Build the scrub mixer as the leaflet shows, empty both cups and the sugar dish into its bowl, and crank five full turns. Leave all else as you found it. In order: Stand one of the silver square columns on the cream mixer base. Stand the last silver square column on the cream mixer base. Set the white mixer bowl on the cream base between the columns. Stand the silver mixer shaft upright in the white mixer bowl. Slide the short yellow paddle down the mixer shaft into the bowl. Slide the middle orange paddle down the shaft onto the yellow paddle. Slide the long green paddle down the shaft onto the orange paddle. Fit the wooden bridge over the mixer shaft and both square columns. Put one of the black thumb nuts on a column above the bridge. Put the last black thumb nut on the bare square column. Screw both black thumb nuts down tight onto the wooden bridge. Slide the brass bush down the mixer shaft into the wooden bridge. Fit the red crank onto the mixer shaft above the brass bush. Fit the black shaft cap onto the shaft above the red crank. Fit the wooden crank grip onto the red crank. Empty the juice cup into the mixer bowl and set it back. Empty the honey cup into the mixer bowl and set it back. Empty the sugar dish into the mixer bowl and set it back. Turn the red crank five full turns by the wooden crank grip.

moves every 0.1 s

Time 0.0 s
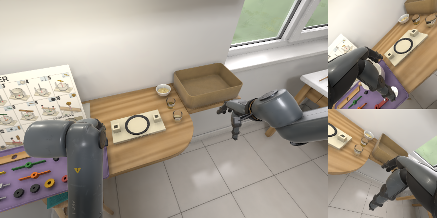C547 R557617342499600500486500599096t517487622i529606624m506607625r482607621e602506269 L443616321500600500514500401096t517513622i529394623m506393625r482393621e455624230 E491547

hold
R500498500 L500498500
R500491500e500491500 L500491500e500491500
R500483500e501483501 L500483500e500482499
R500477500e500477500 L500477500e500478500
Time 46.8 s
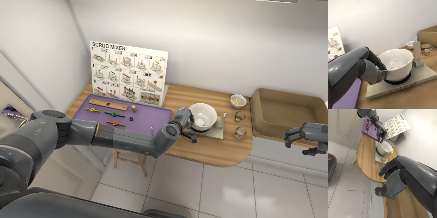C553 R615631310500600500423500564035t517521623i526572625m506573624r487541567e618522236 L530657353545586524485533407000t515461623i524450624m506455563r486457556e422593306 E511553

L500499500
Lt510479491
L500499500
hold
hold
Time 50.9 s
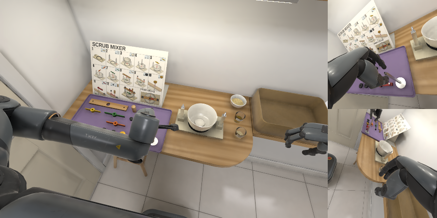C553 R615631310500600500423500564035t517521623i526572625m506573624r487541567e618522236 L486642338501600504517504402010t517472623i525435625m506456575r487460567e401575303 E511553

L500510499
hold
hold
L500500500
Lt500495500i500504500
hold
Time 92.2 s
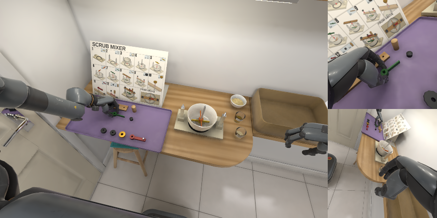C553 R615631310500600500423500564035t517521623i526572625m506573624r487541567e618522236 L433671378518598487451498413006t516469623i525437625m506456572r487460564e400556309 E511553

Lt503489497m500500497r500500497
Lm500500497r500500497
Lt504488497m500500497r500500497
L500498500
L502489499m500500497r500499497
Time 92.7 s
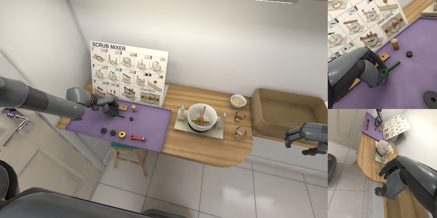C553 R615631310500600500423500564035t517521623i526572625m506573624r487541567e618522236 L433671378518598487450498413006t516469623i525438625m506456568r487460560e400556309 E511553

L507478498
L521471497500499500500
L534468495499498500500m500500497r500499499
L544470494499498500500
L548474494500498500500
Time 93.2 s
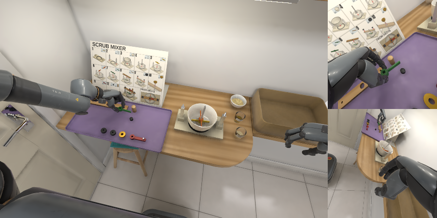C553 R615631310500600500423500564035t517521623i526572625m506573624r487541567e619522236 L447656376518597487452497412006t516469623i525437625m506456564r487458557e396546306 E511553

L549477493500497500500
L549478494499497500500
L549478494499498500500
L550479494500498500500
L550479493500498500500
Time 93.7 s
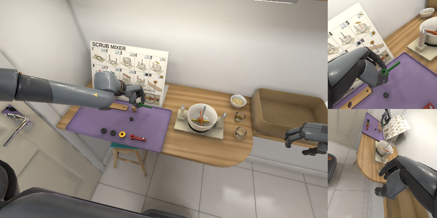C553 R615631310500600500423500564035t517521623i526572625m506573624r487541567e619522236 L471645372518597487456496410006t516469623i525437625m506456563r487458557e396549306 E511553

L550479493500498500500
L550479494500497500500e519499516
L550479494500497500500
L550481494500498500500
L551484493500498500500
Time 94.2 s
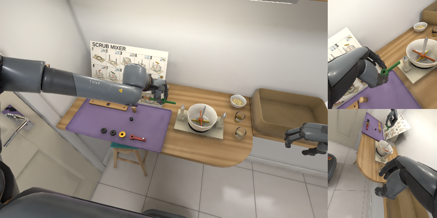C553 R615631310500600500423500564035t517521623i526572625m506573624r487541567e618522236 L501633368519597487461495408006t516469623i525438625m506456563r487458557e407550314 E511553

L552486493500497500500e533503519
L552489494500497500500
L553492494500497500500
L553495493500497500500
L552499492500497500500e544508511
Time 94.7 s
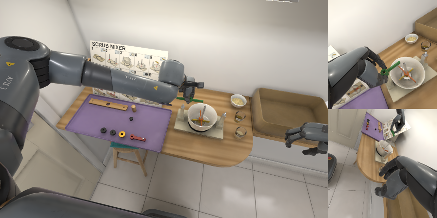C553 R615630310500600500423500564035t517521623i526572625m506573624r487541567e618522236 L530627364519597487466494406006t516469623i525437625m506456563r487458557e427553323 E511553

L549501493t505488497m500499500r500499499e544507508
L532507496500499500500e532508504
L514511498
L502508500
hold
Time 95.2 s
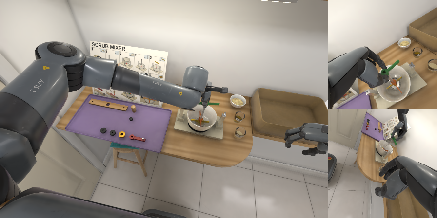C553 R615631310500600500423500564035t517521623i526572625m506573624r487541567e618522236 L544631362519597487468493405007t518470623i525437625m506455563r486457556e441557325 E511553

L498500500
Lt502488497
hold
L500500500501499500500
L500500500501498499500
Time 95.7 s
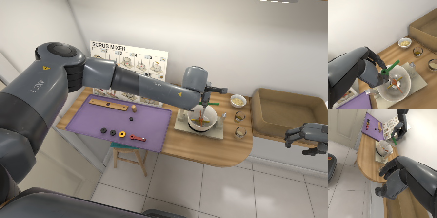C553 R615631310500600500423500564035t517521623i526572625m506573624r487541567e618522236 L544631362519597488469494405007t518470623i525437625m506455563r486457556e441558325 E511553

L499501499502497499500
L499501498502496499500
L500501498502496499500
L500502499502496499500
L500503499501497499500
